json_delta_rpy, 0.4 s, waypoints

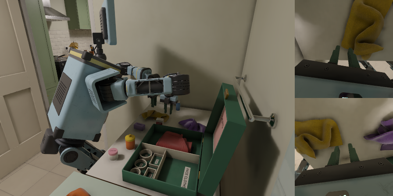R 476 -227 880, 0 1 -100, 49 -87 -1, 27. L 487 -48 866, 0 0 -100, -92 -39 0, 25. Base. Camera -237 -1012 1389, 53 77 -36, 82 -57 0

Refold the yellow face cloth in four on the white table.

{"right": {"position": {"x": -14.4, "y": 12.7, "z": -52.4}, "rotation": {"roll": -0.1, "pitch": 0.0, "yaw": -0.5}}, "left": {"position": {"x": 0.5, "y": 1.1, "z": -36.3}, "rotation": {"roll": -0.1, "pitch": 0.0, "yaw": 0.0}}}
